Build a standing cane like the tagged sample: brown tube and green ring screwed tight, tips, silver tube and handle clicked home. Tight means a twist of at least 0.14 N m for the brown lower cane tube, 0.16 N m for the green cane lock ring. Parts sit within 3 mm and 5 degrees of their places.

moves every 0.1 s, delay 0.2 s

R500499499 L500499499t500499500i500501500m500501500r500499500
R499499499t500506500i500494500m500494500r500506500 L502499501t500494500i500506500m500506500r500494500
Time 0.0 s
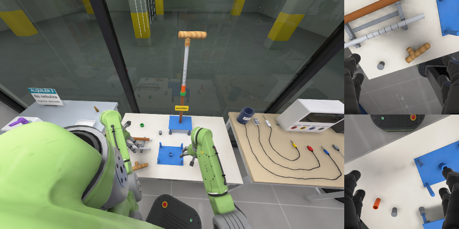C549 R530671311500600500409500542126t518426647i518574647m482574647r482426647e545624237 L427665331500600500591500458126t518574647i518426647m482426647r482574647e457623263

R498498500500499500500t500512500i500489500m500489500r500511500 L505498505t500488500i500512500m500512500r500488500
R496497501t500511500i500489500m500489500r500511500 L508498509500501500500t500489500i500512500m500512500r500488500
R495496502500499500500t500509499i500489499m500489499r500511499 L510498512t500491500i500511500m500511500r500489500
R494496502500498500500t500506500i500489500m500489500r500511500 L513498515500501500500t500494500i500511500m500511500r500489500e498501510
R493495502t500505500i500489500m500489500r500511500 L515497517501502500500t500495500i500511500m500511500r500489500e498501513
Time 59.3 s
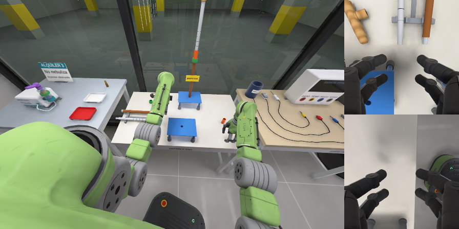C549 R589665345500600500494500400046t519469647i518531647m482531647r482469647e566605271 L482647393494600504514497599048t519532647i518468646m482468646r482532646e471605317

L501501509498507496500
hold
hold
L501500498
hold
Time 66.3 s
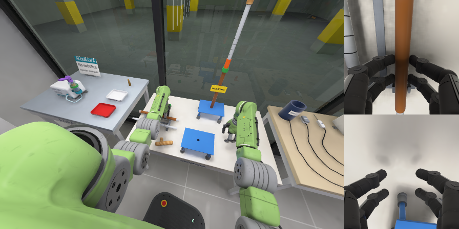C549 R589665345500600500494500400046t519469647i518531647m482531647r482469647e566605271 L483680399500600500528500596017t518517646i518484646m482484646r482516647e469612323

L501470497500498499500t500476488
L503461495499494498500
L508458489495486495500
L514458483492476490500
L518460477489468487500
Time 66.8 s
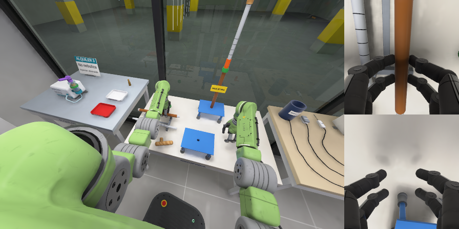C549 R589665345500600500494500400046t519469647i518531647m482531647r482469647e566605271 L485665397504600498518501598016t518516646i518484646m482484646r482516646e469608322

L521459474486463485500
L522459472483460485500
L524459470480458485500
Re501501502 L525462469477458485500e492479484
L526465468473459485500
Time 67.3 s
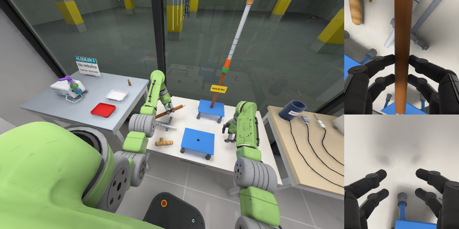C549 R589665345500600500494500400046t519469647i518531647m482531647r482469647e566605272 L498643383537592486454531583016t518516646i518484646m482484646r482516646e466597317

L527470467468460485500e493497484
Re501499501 L527475467465462486500e494510483
L527479467462464487500e495513482
L527482468459467488500e497512480
L527488467457470488500e498517480
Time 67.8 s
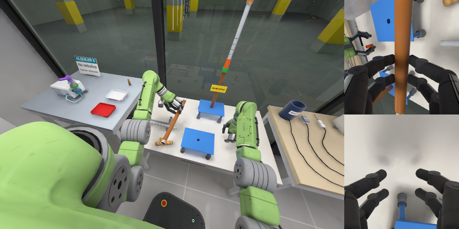C549 R589666345500600500494500400046t519469647i518531647m482531647r482469647e566605272 L512629367570568477432573509016t518516646i518484646m482484646r482516646e462598306

L528493467455473489500e499520477
Re501500502 L528497467453477489500e500523477
L528502467451481490500
L527506467451484490500
L526508469453488491500
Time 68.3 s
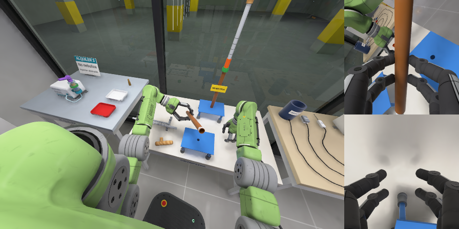C549 R589664346500600500494500400046t519469647i518531647m482531647r482469647e566604272 L527625351590532471458555428016t518516646i518484646m482484646r482516646e462606293

L522510473458492492500
L518509478466494494500
L513507484475495495500
L509504488483497496500
L505502492490498498500
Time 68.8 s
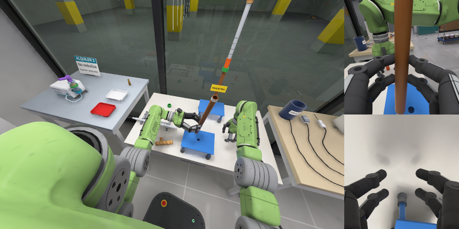C549 R589664346500600500494500400046t519469647i518531647m482531647r482469647e566604272 L537629340596503473473505404016t518516646i518484646m482484646r482516646e463610283

L502501496496499499500
hold
hold
hold
hold
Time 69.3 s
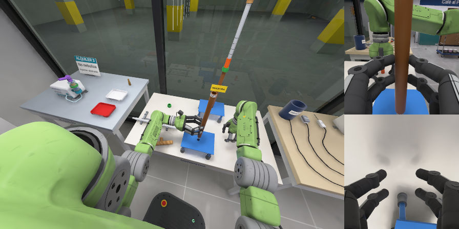C549 R589664346500600500494500400046t519469647i518531647m482531647r482469647e566604272 L538629339597500474474499403016t518516646i518484646m482484646r482516646e463611281

hold
L499501499
L499504499
Re500499501 L499505499e500507502
L499505499e500508502
L499505500
L500505499
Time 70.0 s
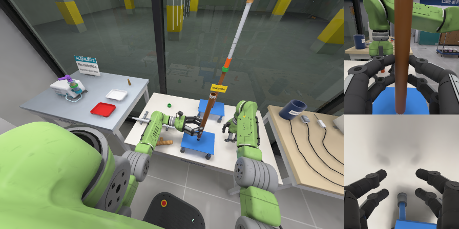C549 R589663346500600500494500400046t519469647i518531647m482531647r482469647e566604272 L538631339597500474474500403016t518516646i518484646m482484646r482516646e463612281

L501505499
L501505498
L501504498
L501505498
L500505499
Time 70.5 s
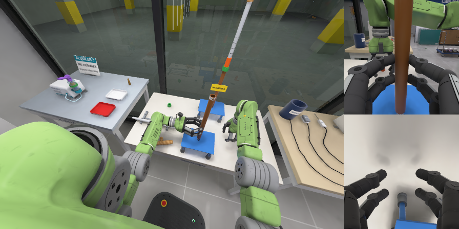C549 R589663346500600500494500400046t519469647i518531647m482531647r482469647e566603272 L538633339597500474474500403016t518516646i518484646m482484646r482516646e463613282

L499505499
L499505499
L500505499
L500505499
L500504499
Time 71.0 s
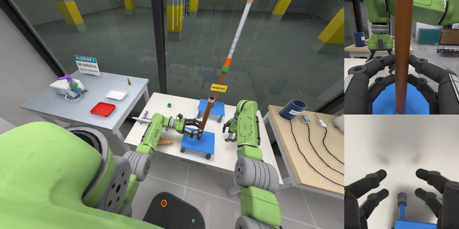C549 R589663346500600500494500400046t519469647i518531647m482531647r482469647e566603272 L538637339597500474474500403016t518516646i518484646m482484646r482516646e463614282

hold
hold
hold
hold
R504495492500502500500e501496495 Lt500488495i500518492m500518493r500482492e501494503
R509491484500503500500 L499499499t501500500i500501500m500501500r500499500
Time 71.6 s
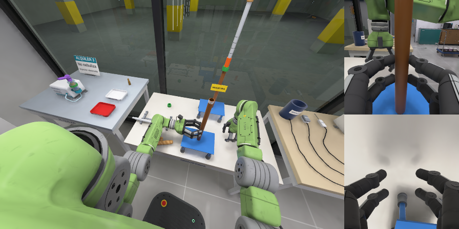C549 R589663346500600500494500400046t519469647i518531647m482531647r482469647e566603272 L538638339597500474474500403016t518516646i518484646m482484646r482516646e463615283

R515486475500505500500 Lt500501500i500499500m500499500r500501500
R519485469500506500500 L498499499t500501500i500499500m500499500r500501500
R520482469500507500500 L491499501t500501500i500499500m500499500r500501500
R518484471500506500500 L482499504t500502500i500498500m500498500r500502500
R513488478499505500500 L474499506t500509500i500491500m500492500r500509500
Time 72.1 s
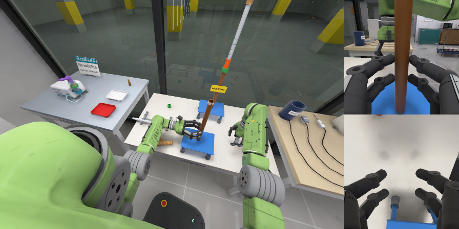C549 R597658334500600501485501401046t519469647i518531647m482531647r482469647e567605263 L537640339597500474474500403021t519518646i518481647m482481647r482518647e463615283

R509491485499503500500 L472499507t500512500i500488500m500488500r500512500
R504495493 L475500506
R502498497 L481500504
L490499502
L497499500
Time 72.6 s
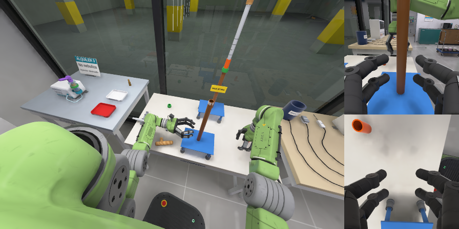C549 R601655328500600500481500402046t519469647i518531647m482531647r482469647e568604259 L525640342597500474474500403044t519531646i518470647m482470647r482530647e460614285

hold
hold
R499499499500501500500 B501500500
B507504500
B518510500
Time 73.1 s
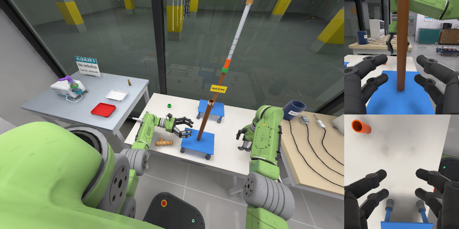C549 R601655328500600500480500402046t519469647i518531647m482531647r482469647e568604259 L524640343597500474474500403046t519531646i518469647m482469647r482531647e460614286

R500500501 B531517499
B542521499
B549525498
B551526499
B549526498
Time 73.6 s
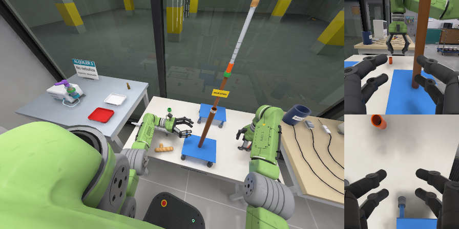C549 R601655328500600500480500402046t519469647i518531647m482531647r482469647e568604256 L524640343597500474474499403046t519531646i518469647m482469647r482531647e460614283

B543522499
B533517499
B520510500
hold
hold
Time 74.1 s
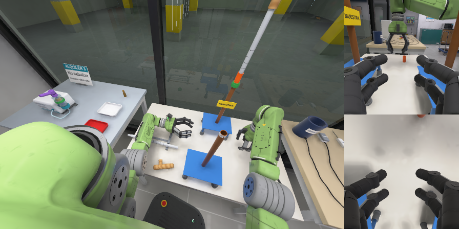C549 R601655326500600499480499402046t519469647i518531647m482531647r482469647e568603256 L524640341597500474474499403046t519531646i518469647m482469647r482531647e460614283

hold
hold
hold
hold
hold
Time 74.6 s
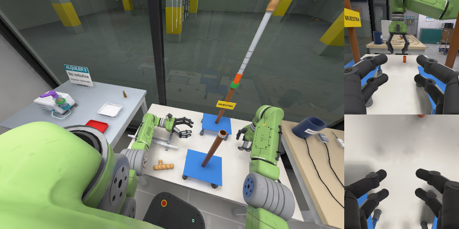C549 R601655328500600500480500402046t519469647i518531647m482531647r482469647e568604259 L524640343597500474474500403046t519531646i518469647m482469647r482531647e460614286

hold
hold
hold
Re501499501 L495504507502500506500e499502506
L490509517505500514500
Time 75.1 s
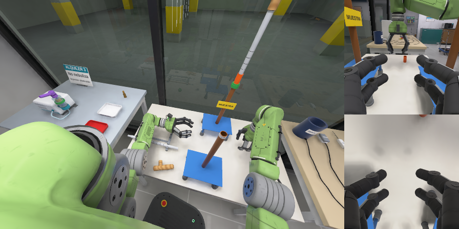C549 R601655328500600500480500402046t519469647i518531647m482531647r482469647e568604259 L524640343597500474474500403046t519531646i518469647m482469647r482531647e460614286

L484513528508500521500
L480516534509501527500
L478519537510501530500
L478520538511501532500
L479521538511501532500
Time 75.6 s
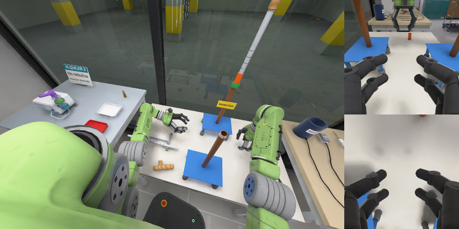C549 R601654327500600500480500402046t519469647i518531647m482531647r482469647e568603259 L516648357589538475472502404046t519531646i518469647m482469647r482531647e459610296

L479520538511501533500
L479521539512501533500
L480521539512501533500
L480522538511501532500
L480521537511502532500
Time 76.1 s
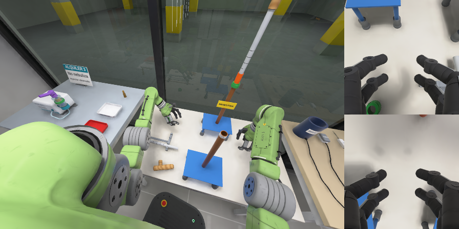C549 R601654327500600500480500402046t519469647i518531647m482531647r482469647e568603258 L502662379548586486468503405046t519531646i518469647m482469647r482531647e463606310

L482520535510502531500
L484519532509502528500
L488515524507501522500
L492510515506501515500
L496504507504501508500
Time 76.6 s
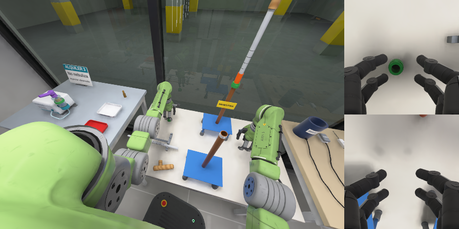C549 R601654327500600500480500402046t519469647i518531647m482531647r482469647e568603258 L492671396505600498464499407046t519531646i518469647m482469647r482531647e472603321

hold
hold
L501500498
hold
hold
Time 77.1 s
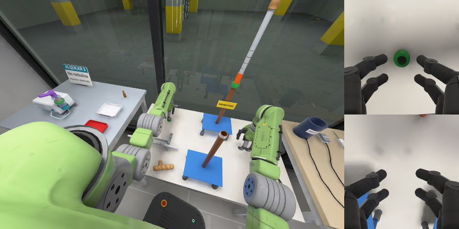C549 R601654327500600500480500402046t519469647i518531647m482531647r482469647e568603258 L492672397500600500464500407046t519531646i518469647m482469647r482531647e474603322

L500500498
L500501498
hold
hold
hold
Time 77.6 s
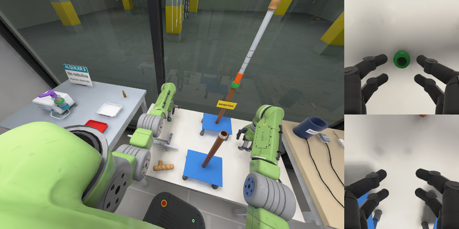C549 R601654327500600500480500402046t519469647i518531647m482531647r482469647e568603258 L492673397500600500464500407046t519531646i518469647m482469647r482531647e474604322

L499506499t500495500i500506500m500505500r500494500
L498514499
L498520499t500495500m500505500
L499520499i500505499m500505499r500495499
L499517499t500489497i500516495m500516496r500484495
L500513499t500497499i500505498m500504499r500495498
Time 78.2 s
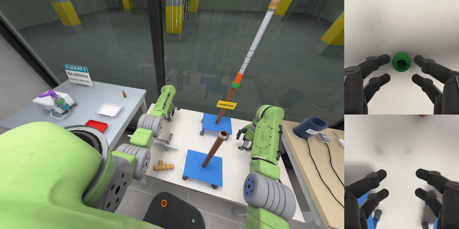C549 R601654327500600500480500402046t519469647i518531647m482531647r482469647e568603258 L491680397500600500464500407034t519525646i518475647m482474646r482525647e473606323

L500506499t500501501i500497501m500498501r500503501
Lt500505502i500491503r500509503
hold
hold
Li500499500r500501500
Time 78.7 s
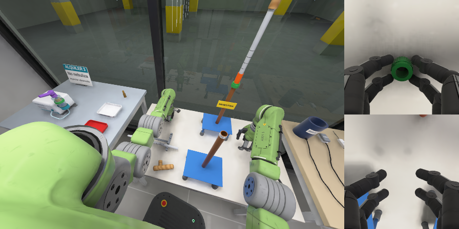C549 R601654327500600500480500402046t519469647i518531647m482531647r482469647e568603258 L491684397500600500464500407032t519524647i518476647m482477646r482524647e474607323

hold
hold
L499498499
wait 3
R502488497499499494500t500497500i500503500m500503500r500497500 Lt500495500i500506500m500505500r500495500
R505476495499498488500
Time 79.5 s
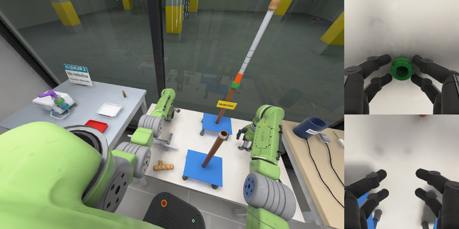C549 R601654327500600500480500402046t519469647i518531647m482531647r482469647e568603258 L491684397500600500464500407033t519524647i518475647m482476646r482525647e473607323

R507465493498497484500 Lt500495500m500505500r500495500
R508462492497496482500 Lt500495500i500506500m500505500r500494500
R509460493497496481500 Lt500495500i500506500m500505500r500495500
R509461493497496480500 Lt500495500i500506500m500505500r500495500
R509461493497497480500 Lt500495500i500506500m500505500r500494500
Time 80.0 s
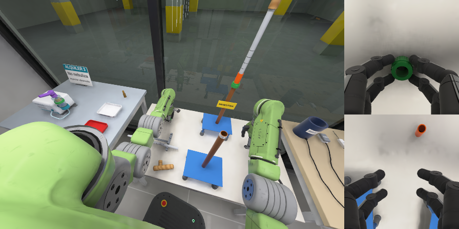C549 R605640325524597498485501401051t519466647i518533647m482533647r482467647e563597256 L491684397500600500464500407019t519517647i518482647m482482647r482518647e474607323

R509462492497497480500 L500498499t500499499i500502499m500501499r500499499
R509462492497496481500 L500491498t500495498i500508497m500507497r500493497
R509463492497496481500 L500483498t500491495i500514493m500513494r500487494
R508469493498497484500 L500476499t500488495i500518492m500517493r500483493e500496499
R506478495498499488500 L500474499e500495500
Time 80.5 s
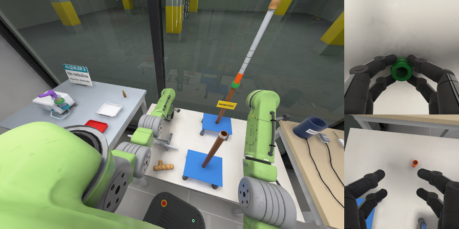C549 R611620321555583497492501400052t519466647i518533647m482534647r482466647e557596253 L491682397500600500464500407013t519515647i518486647m482485646r482515646e473606322

R503488497 L500477499
R501496498499500498500 L500483499t499493498i500511496m500509497r500489496
L500492498
R500500499 Lt499493497
Re502523511
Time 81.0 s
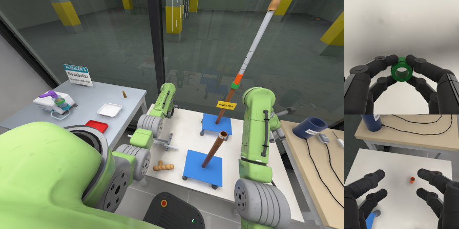C549 R613612320567574496494500400052t519466647i518533647m482534647r482466647e556597253 L491672397500600500464500407011t519514646i518487646m482486646r482514646e473605322

Re502523511
hold
hold
hold
R500497499 L500496499
R500492499e501496502 L500491499e501491502
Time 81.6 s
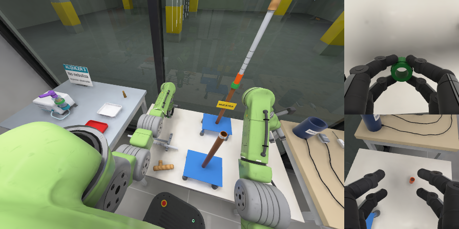C549 R613612320567574496494500400052t519466647i518533647m482534647r482466647e556596253 L491672397500600500464500407011t519514646i518487646m482486646r482514646e473604322

R500486499e501490502 L500486499e501485502
R500481498e501484501 L500481499e501481502
R500477498e501480501 L500477498e501480502
R500475498e501478502 L500475498e501478502
R500476499e501478502 L500476499e501477502
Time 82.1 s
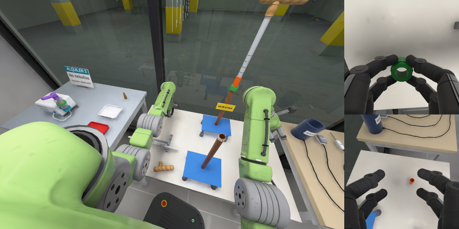C549 R613611320567574496494500400052t519466647i518533647m482534647r482466647e556596254 L491670397500600500464500407011t519514646i518487646m482486646r482514646e473604322

R500479499e500479501 L500478499e501478502
R500479499e500479501 L500478499e501478502
R500478498e500479501 L500477498e501478502
R500479498e500480501 L500478498e501478502
R500480498e500481501 L499480498e501479502
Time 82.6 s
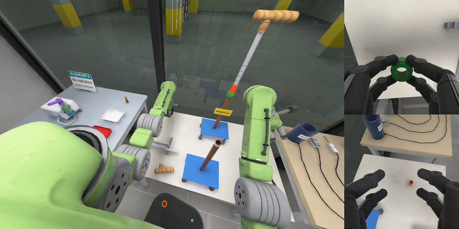C549 R613610320567574496494500400052t519466647i518533647m482534647r482466647e556597254 L491670397500600500464500407011t519514646i518487646m482486646r482514646e473605322

R500481499e500481501 L499480499e501479502
R500479499e500479501 L500478499e501479502
R500479499e500479501 L500478499e501479502
R500479498e500480501 L500479498e501479502
R500480498e500481501 L500480498e501479502
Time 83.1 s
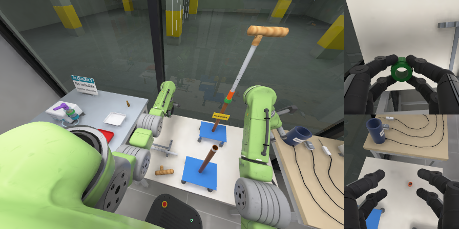C549 R613610320567574496494500400052t519466647i518533647m482534647r482466647e556596254 L491670397500600500464500407011t519514646i518487646m482486646r482514646e473604322

R500479498e501480502 L500478498e501479502
R500479499e501480502 L500478499e501479502
R500480499e500481501 L500480499e501479502
R500481499e500481501 L500481498e501480502
R500480499e500481501 L500479498e501479502
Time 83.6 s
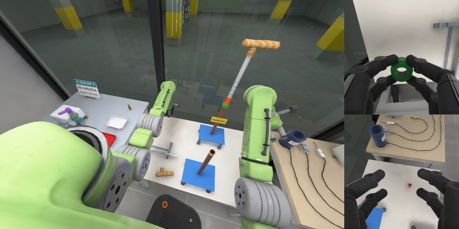C549 R613610320567574496494500400052t519466647i518533647m482534647r482466647e556596254 L491670397500600500464500407011t519514646i518487646m482486646r482514646e473603322

R500479498e500480501 L500478499e501479502
R500480498e500481501 L500480499e501480503
R500482498e500483501 L500481498e501481502
R500482499e501483501 L500481498e501481502
R500482499e500483501 L500481498e501481502
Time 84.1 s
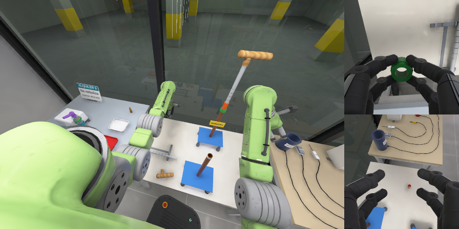C549 R613610320567574496494500400052t519466647i518533647m482534647r482466647e556596254 L491670397500600500464500407011t519514646i518487646m482486646r482514646e473603322

R500484498e500484501 L500484499e500481502
R500490498e500487499 L500490498e500485502
R500495498e500493500 L500495498e501491502
L500498498e500497502
Le501500502
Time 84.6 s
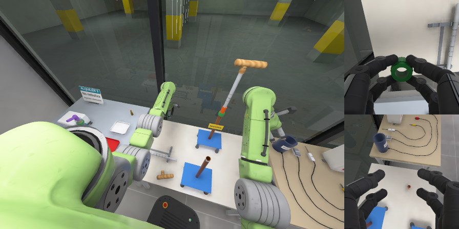C549 R613612320567574496494500400052t519466647i518533647m482534647r482466647e556597253 L491671397500600500464500407011t519514646i518487646m482486646r482514646e473604322

Re500500501 Le500499502
hold
hold
B493501503
B481502508
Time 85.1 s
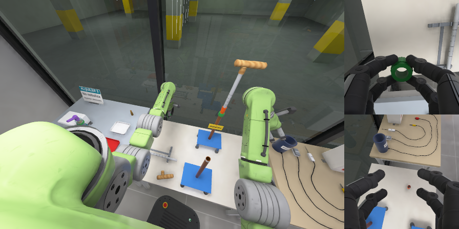C549 R613612320567574496494500400052t519466647i518533647m482534647r482466647e556596253 L491671397500600500464500407011t519514646i518487646m482486646r482514646e473604322

B467504513
B455505518
B445506522
B438506526
B435506527
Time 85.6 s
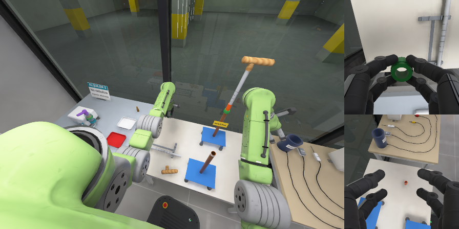C549 R613612318567574495494499400052t519466647i518533647m482534647r482466647e557597253 L491671396500600500464500407011t519514646i518487646m482486646r482514646e475604322

B435506527
B438506525
B445505523
B454505519
B465504515
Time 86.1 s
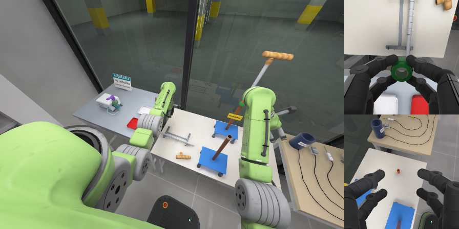C549 R614611320567574496494500400052t519466647i518533647m482534647r482466647e559596256 L492671398500600500464500407011t519514646i518487646m482486646r482514646e476603325

B477503509
hold
hold
hold
hold
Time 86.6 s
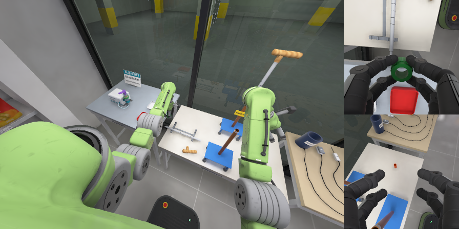C549 R614611321567574496494500400052t519466647i518533647m482534647r482466647e557597255 L492671398500600500464500407011t519514646i518487646m482486646r482514646e474603323

hold
Li500511496m500511496
hold
hold
hold
